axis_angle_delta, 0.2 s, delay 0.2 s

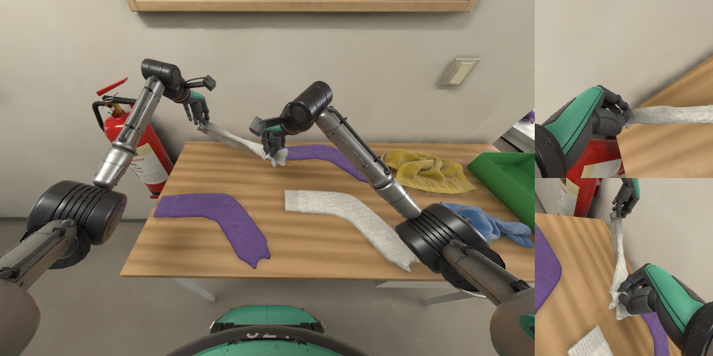R 525 -14 968, 1 0 -100, 87 50 1, 0, tips 15 47 121, 21 58 126, 3 56 125, -12 51 122, -27 53 110. L 687 227 969, 0 1 -100, -100 3 0, 0, tips 18 -53 119, 24 -61 126, 3 -55 123, -12 -52 121, -28 -54 109. Base. Head 0 43. Camera 126 0 1316, 66 0 -75, 0 -100 0

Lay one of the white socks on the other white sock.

right position: -2.0 -5.6 0.5; rotation: -0.37 0.93 -0.08 0.3; thumb: 0.6 3.0 -1.9; index: -0.2 -2.6 -1.2; middle: 0.2 -1.0 -0.5; ring: 0.0 0.0 0.0; little: 0.0 0.0 0.0
left position: -2.0 -5.6 0.5; rotation: -0.25 0.94 -0.25 0.2; thumb: 0.2 -2.3 -1.6; index: -0.5 2.6 -1.2; middle: 0.1 0.8 -0.4; ring: 0.0 0.0 0.0; little: 0.0 0.0 0.0
base: 0.0 0.0 0.0
